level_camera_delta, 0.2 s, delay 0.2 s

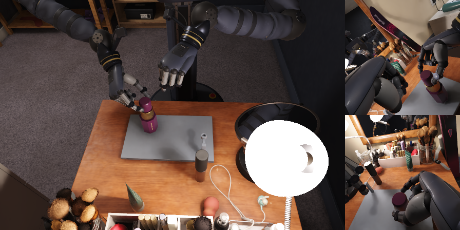R -119 527 478, 70 69 -18, -26 2 -96, 27, tips 15 18 124, 15 76 125, 7 44 67, -10 42 59, -22 41 53. L -48 475 481, -26 94 -22, 52 33 79, 0, tips 21 -44 80, 17 -48 125, 6 -44 75, -10 -40 66, -22 -39 59. Camera 674, -4 78 62, 100 5 0

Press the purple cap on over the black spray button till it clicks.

R449488513500500500511t500492500i499508500m500500506r500497506l501499507 L448510501t500501500i500500500m500500500r500500500l500500500
